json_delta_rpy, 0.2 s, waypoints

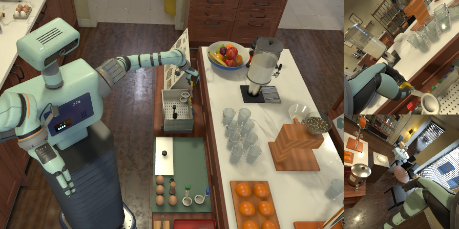R 430 -181 736, 0 0 -100, 100 0 0, 81, tips 13 -10 103, 18 89 104, 3 90 105. L 38 720 271, 1 0 -100, -61 -79 0, 8, tips 13 -27 104, 17 -48 105, 4 -48 105. Base. Camera 880 -260 1420, -47 47 -74, 66 75 5

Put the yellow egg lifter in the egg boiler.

{"right": {"position": {"x": 0.4, "y": 0.1, "z": -0.1}}, "left": {"position": {"x": -1.7, "y": 1.4, "z": -40.6}, "rotation": {"roll": 0.0, "pitch": 0.5, "yaw": 0.6}, "grip": 0.00, "thumb": {"thumb_x": 0.6, "thumb_y": -12.2, "thumb_z": -4.4}, "index": {"index_x": 0.5, "index_y": 7.1, "index_z": -2.9}, "middle": {"middle_x": 0.1, "middle_y": 4.5, "middle_z": -2.0}}, "base": {"forward": 0.1, "left": 0.0, "turn_left": 0.0}}
